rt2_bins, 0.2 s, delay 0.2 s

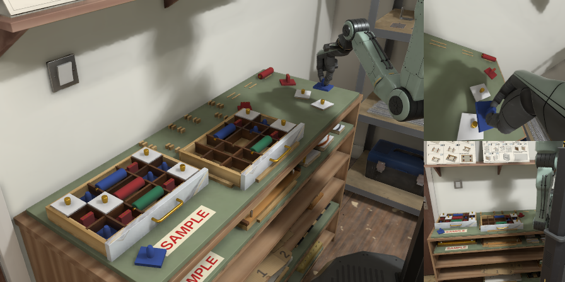R 321 -386 126, 0 -1 -100, 48 -87 1, 4, tips 20 40 148, 21 72 150, 8 54 76, -13 51 67. Base. Camera 392 1222 777, 20 -84 -51, -97 -23 -1

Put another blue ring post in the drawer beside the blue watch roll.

0 152 158 128 128 128 128 254 128 128 128 128 128 128 128 128 128 128 128 128 128 128 128
